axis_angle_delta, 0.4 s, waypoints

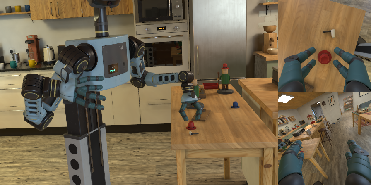R 286 -364 358, 75 64 -19, 56 -76 -33, 112, tips 19 -66 131, 19 66 131, -19 66 131, -19 -66 131. L 346 323 63, 22 -26 -94, -78 -63 0, 46, tips 19 31 131, 19 -31 131, -19 -31 131, -19 31 131. Base. Camera 953 -1235 599, -49 84 -22, 87 49 -7

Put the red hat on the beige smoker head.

right position: 0.0 0.0 0.0; rotation: 0.19 -0.90 0.40 0.1
left position: 0.2 -0.2 -3.2; rotation: 0.05 -0.96 0.28 0.1; gripper: 4.6; thumb: 0.0 0.0 0.0; index: 0.0 0.0 0.0; middle: 0.0 0.0 0.0; ring: 0.0 0.0 0.0
base: 0.0 0.0 0.0
